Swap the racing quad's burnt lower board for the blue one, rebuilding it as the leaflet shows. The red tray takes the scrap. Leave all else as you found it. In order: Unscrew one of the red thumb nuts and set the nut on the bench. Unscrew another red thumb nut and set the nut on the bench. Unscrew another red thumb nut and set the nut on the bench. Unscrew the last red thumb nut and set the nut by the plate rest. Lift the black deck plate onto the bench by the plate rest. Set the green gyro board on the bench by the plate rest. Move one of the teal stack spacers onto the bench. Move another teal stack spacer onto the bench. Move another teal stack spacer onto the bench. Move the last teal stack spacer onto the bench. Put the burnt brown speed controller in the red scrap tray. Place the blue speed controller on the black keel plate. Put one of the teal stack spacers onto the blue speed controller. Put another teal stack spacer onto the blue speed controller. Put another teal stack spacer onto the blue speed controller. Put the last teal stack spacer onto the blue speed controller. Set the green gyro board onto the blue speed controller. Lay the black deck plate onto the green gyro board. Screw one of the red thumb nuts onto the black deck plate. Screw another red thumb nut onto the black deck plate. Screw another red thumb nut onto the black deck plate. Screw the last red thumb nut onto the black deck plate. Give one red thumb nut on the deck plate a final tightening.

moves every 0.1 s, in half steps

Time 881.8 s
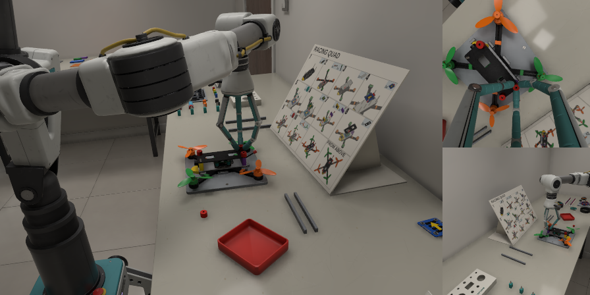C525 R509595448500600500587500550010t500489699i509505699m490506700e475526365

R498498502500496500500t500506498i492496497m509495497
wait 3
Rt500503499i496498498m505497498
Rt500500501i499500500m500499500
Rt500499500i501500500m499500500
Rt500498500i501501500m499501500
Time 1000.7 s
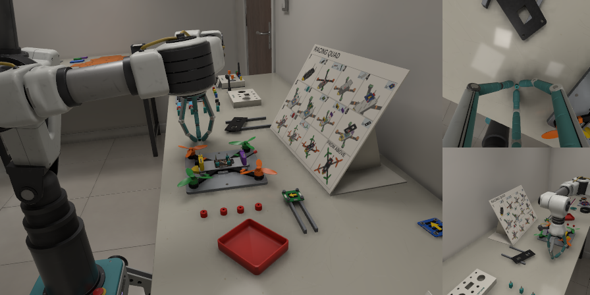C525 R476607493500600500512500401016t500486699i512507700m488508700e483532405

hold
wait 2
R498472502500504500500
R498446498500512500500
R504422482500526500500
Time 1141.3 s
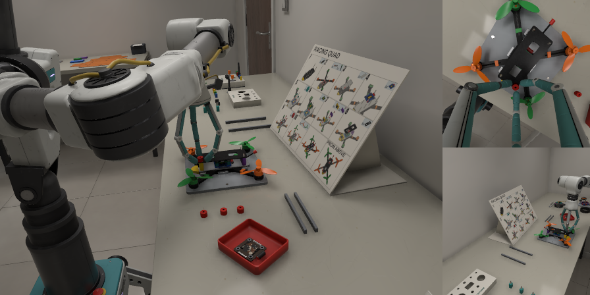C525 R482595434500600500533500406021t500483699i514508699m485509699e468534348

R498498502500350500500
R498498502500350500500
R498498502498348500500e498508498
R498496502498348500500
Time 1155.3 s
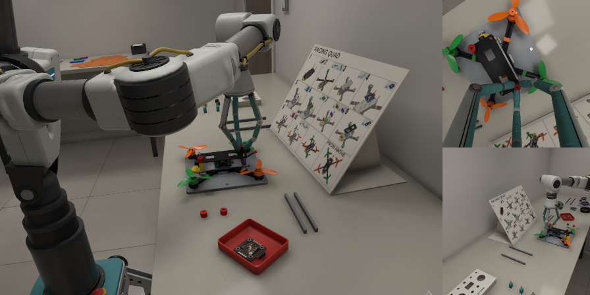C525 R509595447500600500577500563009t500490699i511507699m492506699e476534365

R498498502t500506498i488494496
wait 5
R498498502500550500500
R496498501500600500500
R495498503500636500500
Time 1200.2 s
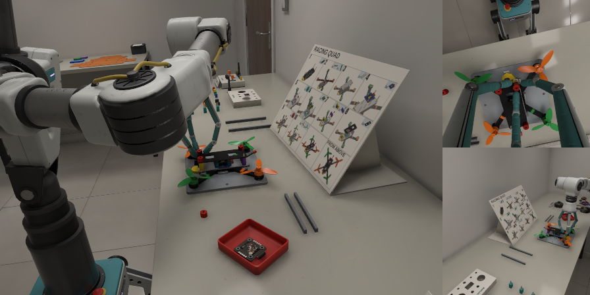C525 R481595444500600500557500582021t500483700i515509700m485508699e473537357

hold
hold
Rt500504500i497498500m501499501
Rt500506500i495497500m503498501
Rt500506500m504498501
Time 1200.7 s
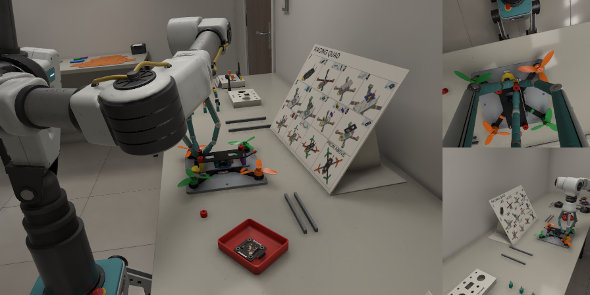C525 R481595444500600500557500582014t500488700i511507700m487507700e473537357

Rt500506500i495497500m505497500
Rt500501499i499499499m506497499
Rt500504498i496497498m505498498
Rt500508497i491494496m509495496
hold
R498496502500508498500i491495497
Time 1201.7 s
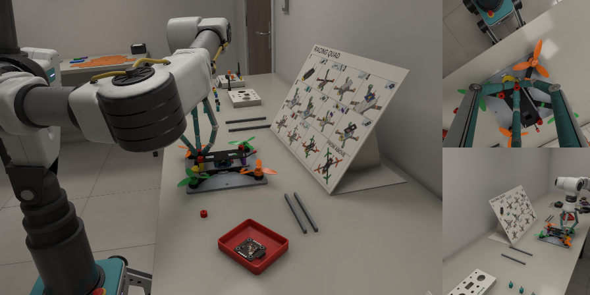C525 R481595444500600500586500550010t500490700i511506700m490506700e473536357

R498498502500650500500t500508497i488494495m509494496e497492495
R498498502500652500500i487494495m510493496
R498496502500652500500t500509497i486493495
R498496502500652500500i487493495
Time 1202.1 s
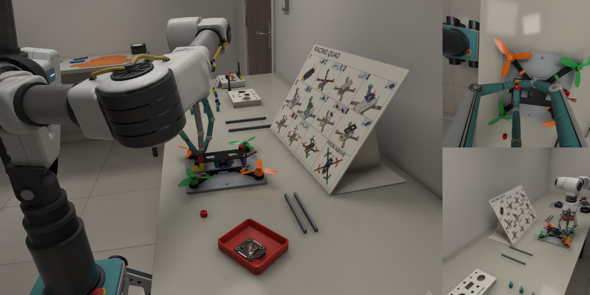C525 R481595444500600500594500465009t500490699i511506700m490506699e473534357

R498498502500650500500e495490493
R498498502500650500500i487494495
R498496502500652500500
R498498502500652500500
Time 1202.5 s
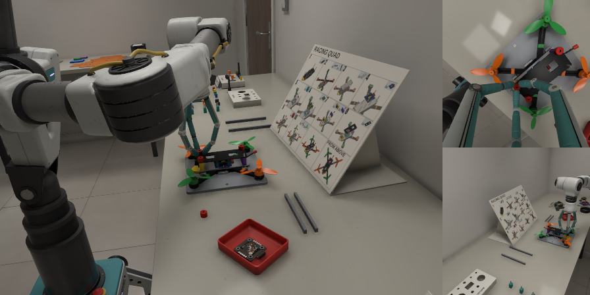C525 R481595445500600500532500405009t500490699i511506700m491505699e472532357

R498498502500652498500e497490495
R498498500500650498500
R496496499500650500500
R496496499502652500500
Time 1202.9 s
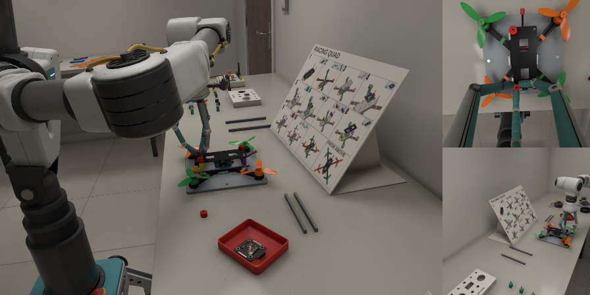C525 R481595445500600500446500416009t500490700i511506699m490505699e472531357

R496498499500652500500e495488493
R496498499500652500500
R498498502500652500500
R498498502500652500500m511496496
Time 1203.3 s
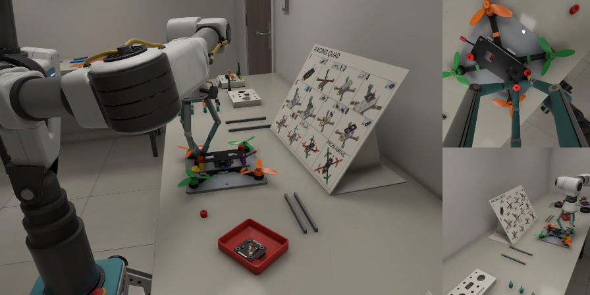C525 R481595445500600500401500489009t500489700i510506699m490505700e472529356

R496496501500650500500e497488495
R496496501500650500500
R496496501502650500500
R496498501502644500500e495488495
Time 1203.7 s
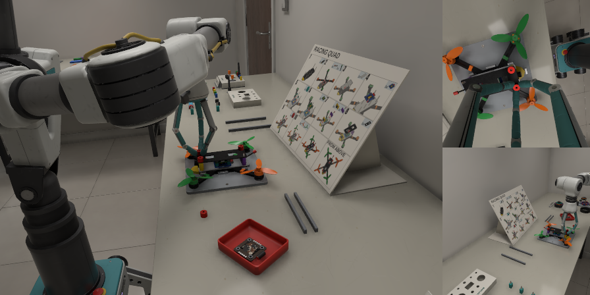C525 R481595444501600500429500570010t500490700i510506699m490505700e471527356

R496498501502602500500
R496496501500554500500
hold
hold
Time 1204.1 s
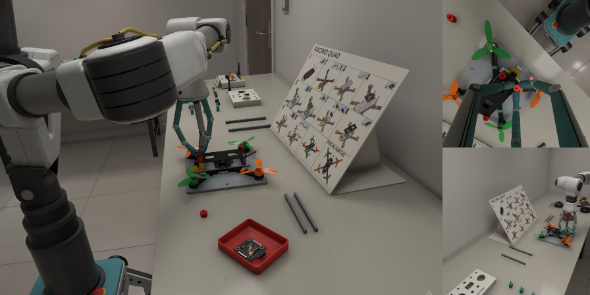C525 R481595444501600500466500594010t500490699i510506699m490506700e471525356

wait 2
Rt500505499i494496498m506497498
Rt500499500i500499500m501500500
Ri501501500m499500500
R497498503t500499500i501501500m499501500
Rt500498500i502501500m499501500
Rt500498500i503501500m498501500
Rt500495500i503502500m497502500
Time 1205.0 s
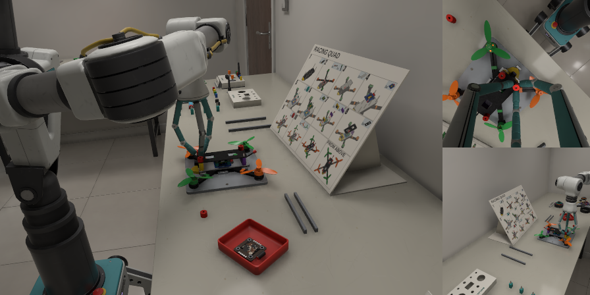C525 R481595444500600500466500594016t500486700i513507700m487507700e471525356

hold
Rt500498500
hold
R498498502500474500500
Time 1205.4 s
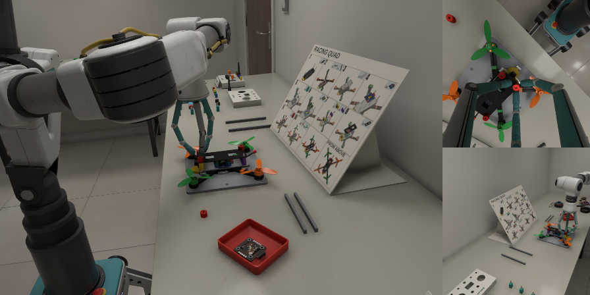C525 R481595444500600500466500594022t500483700i515509700m485509700e471525357

R498498502500428500500
R498498502500384500500
R498496502498360500500e501514496
R498496502498350500500
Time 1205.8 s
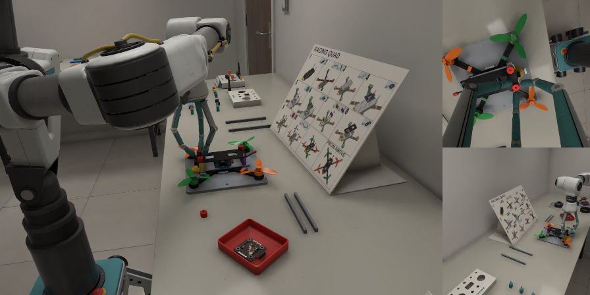C525 R481595444500600500416500554022t500483700i515509700m485509700e471527356

R498498502498348500500
R498498502500348500500e499514496
R500498502500350500500
R498498502500350498500
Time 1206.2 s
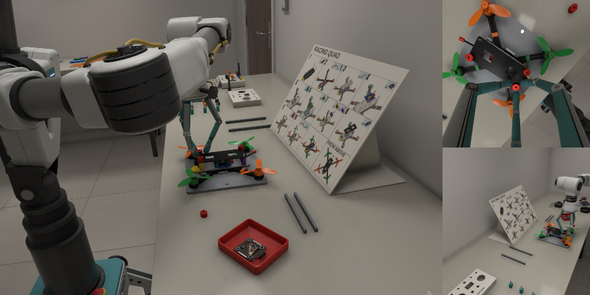C525 R481595444500600500405500469022t500483700i515509700m485509700e472529357

R498498502500350498500
R498498502500348498500e499512496
R498496502498348500500
R498498502498348500500
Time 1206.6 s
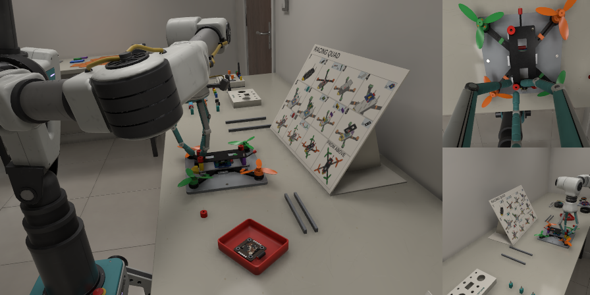C525 R481595444500600500465500406022t500483700i515509700m485509700e472531357

R498498502498348500500
R498498502500350500500e499512496
R498498502500350500500
R500498502500350500500
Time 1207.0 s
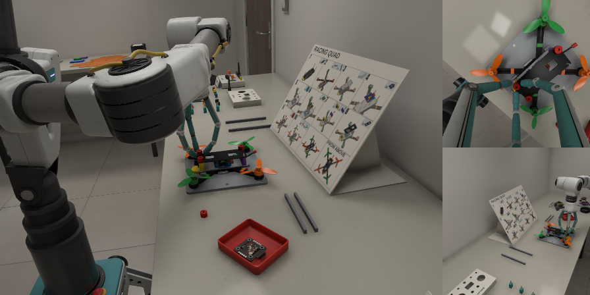C525 R481595444500600500550500414022t500483700i515509700m485509700e472533357

R500498502500348500500
R498498502500348498500e498508500
R498498502500348498500
R498496502498348498500
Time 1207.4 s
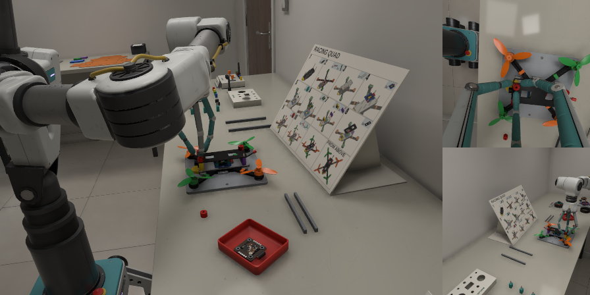C525 R481595444500600501599500485022t500483700i515509700m485509700e472534357

R498498502498350500500
R497498503498350500500
R497498503498350500500e500508500
R498498502498374500500
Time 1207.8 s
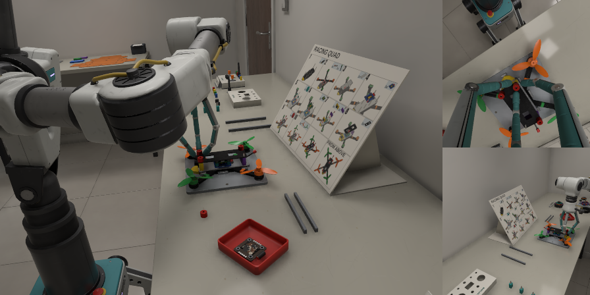C525 R481595444500600500574500567022t500483700i515509700m485509700e473536357

R498498502500422500500
R498498502500466500500
hold
hold
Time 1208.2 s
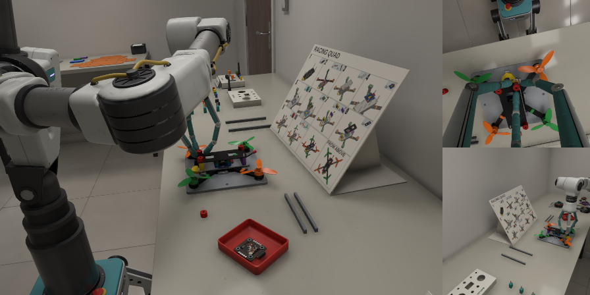C525 R481595444500600500557500582022t500483700i515509700m485509700e473536357

hold
Rt500504500i497498500m504498500
Rt500506500i495497500m506497500
Rt500506500
Rt500506500i495497500m506497500
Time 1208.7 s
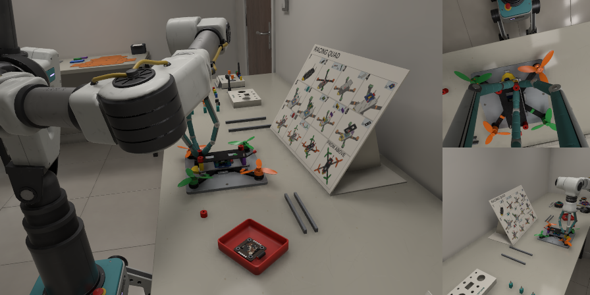C525 R481595444500600500557500582012t500488701i510506700m489506701e473536357

Rt500502499i499499499m503498499
Rt500506497i494496497m508495496
Rt500510496i488493495m513492494
Rt500513495i485491494m516491493
R498496502500508500500t500512496
R498496502500548500500i486492494
R498496502500596500500t500509497i488493495m513493495
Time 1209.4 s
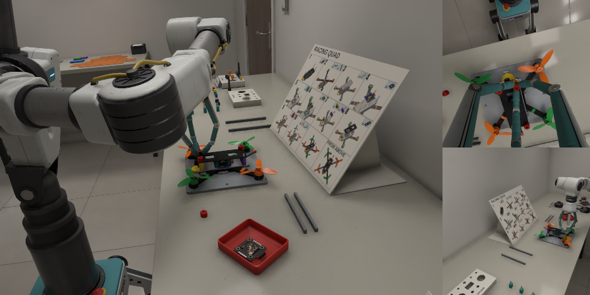C525 R481595444500600500563500578009t500490699i510505699m490506700e473536357

R498496502500632500500t500508497i489495496m511493495e497492495
R498498502500646500500
R498498502500650500500i487496495m511490495
R498498502502652500500t500510497i485496495m512489495
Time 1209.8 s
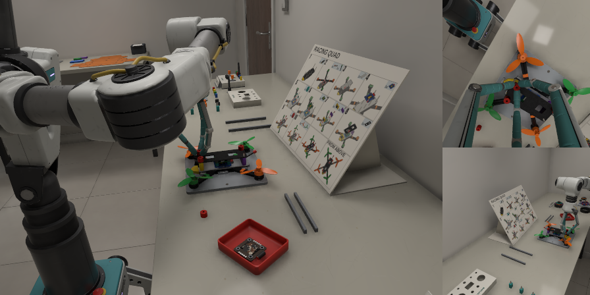C525 R481595444500600500600500509009t500490699i511505699m491507700e473535357

R498496502502652500500t500511497i483495494m513488494e495490493
R498496502500652500500
R498496502500652500500t500511496
R498498502500652500500
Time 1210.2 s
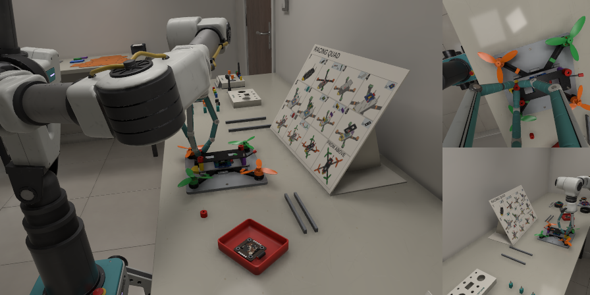C525 R481595445500600500569500428009t500490699i510505699m490506700e473533357

R498498500500652500500e495492493
R498498500500650500500
R498498500500650500500
R496498501500650500500i484496494
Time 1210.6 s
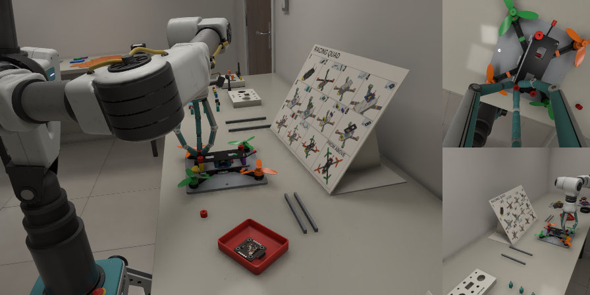C525 R481595445500600500488500401009t500489699i510505699m490506700e472532357

R496496501500652500500e496488491
R496496501500652500500
R496496501500652500500
R496498501500652500500
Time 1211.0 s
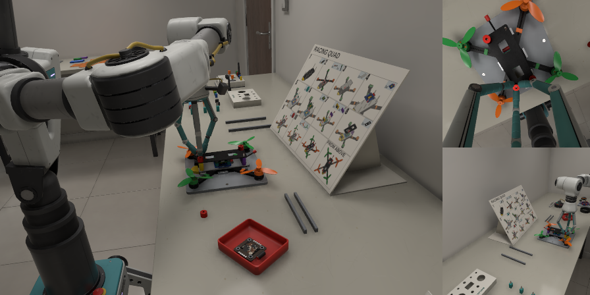C525 R481595444500600500415500447009t500489699i509505699m490505700e472530357

R496496501500652500500e495488493
R496496501500650500500
R495496503500650500500
R497498503500650500500
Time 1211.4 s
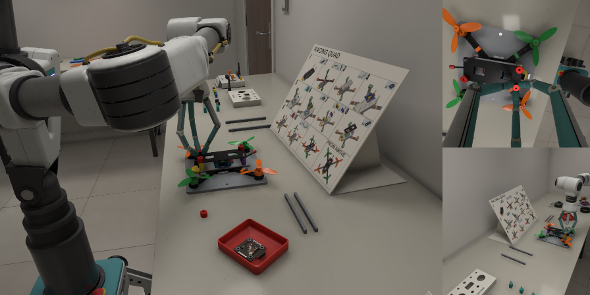C525 R481595444500600500405500533009t500489699i509505699m490505700e472528356

R497498503500652500500e495486493
R498498502500644500500
R498496502500602500500
R498496502500554500500
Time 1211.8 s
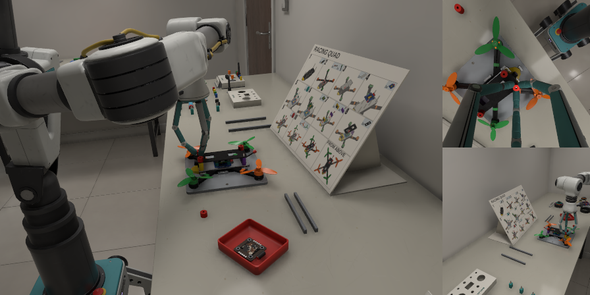C525 R481595444500600500459500591009t500490699i509506699m490506700e471525356

Rt500507498i489499497m511491496
hold
Ri489498496m511492495
Ri490496496m513493494
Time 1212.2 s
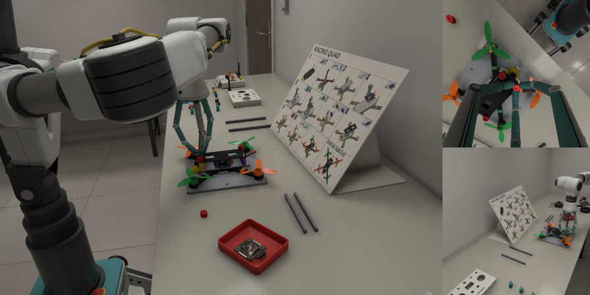C525 R481595444500600500467500594010t500490699i508508699m488504700e471525356

Rt500504499i495497498m507497498
Rt500499500i501499500m500501500
Rt500499500i501500500m499501500
Rt500498500i502500500m499502500
Rt500498500i502501500m499502500
Rt500497500i502501500m498502500
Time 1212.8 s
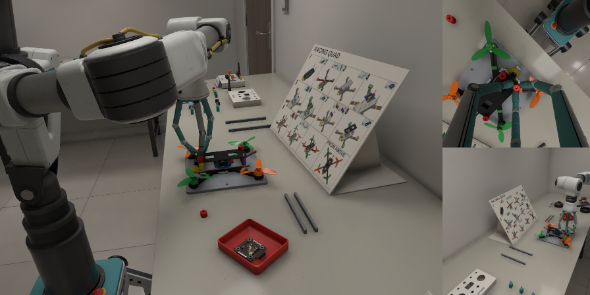C525 R481595444500600500466500594016t500487700i511509700m486506700e471525356

Rt500496500i504501500m497502500
Rm498502499
Rm500501499
Ri501499500
R498498502500474500500
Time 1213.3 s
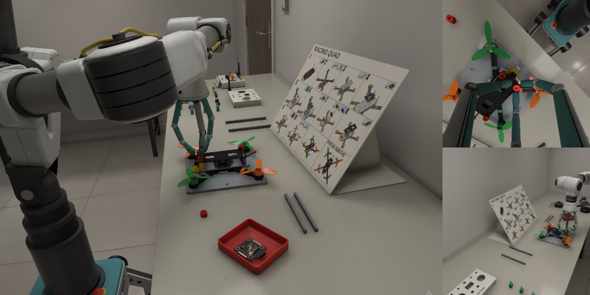C525 R481595444500600500466500594022t500483700i514509700m485508700e471525357

R498498502500426500500
R498498502500384500500
R498498502500360500500
R498498502500352498500e499514496
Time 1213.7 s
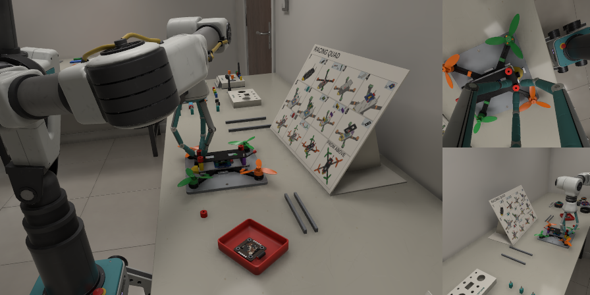C525 R481595444500600500422499563022t500483700i515508700m485508700e471527356

R498498502498348498500
R500498502498348498500
R497498503498348500500
R498498502500350500500e499512496
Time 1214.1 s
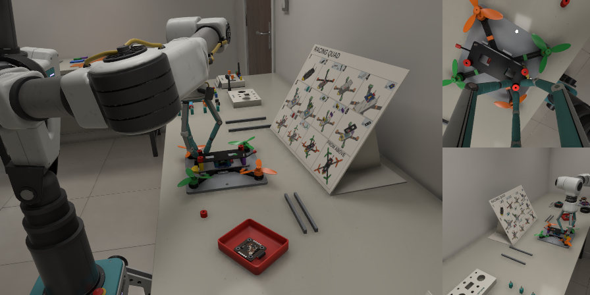C525 R481595444500600500402500479022t500483700i515508700m485508700e472529357

R498498502500350500500
R498496502500350500500
R498498502498348500500
R498498502498348500500e500512498
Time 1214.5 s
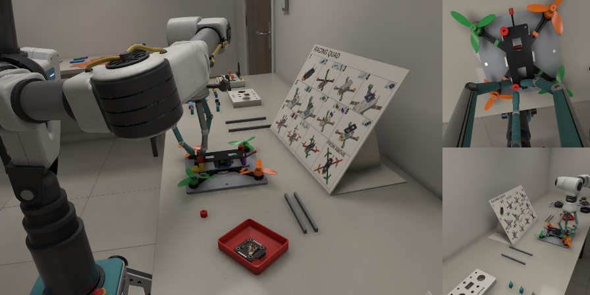C525 R481595444500600500454500411022t500483700i515508700m485508700e472531357

R498498502500348500500
R497498503500348500500
R500498502500350500500
R500498502500350498500e497510493
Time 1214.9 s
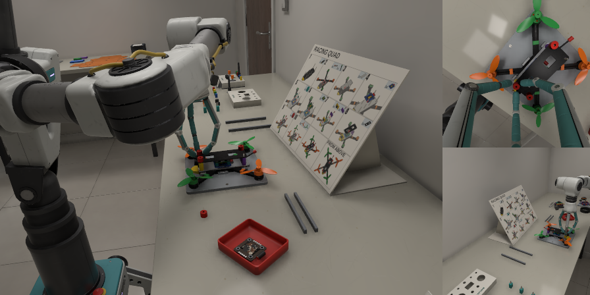C525 R481595444500600500541500409022t500483700i515508700m485508700e473533357

R498498502500350500500
R498498502500348500500
R498498502498348500500
R498498502498348500500e499506496
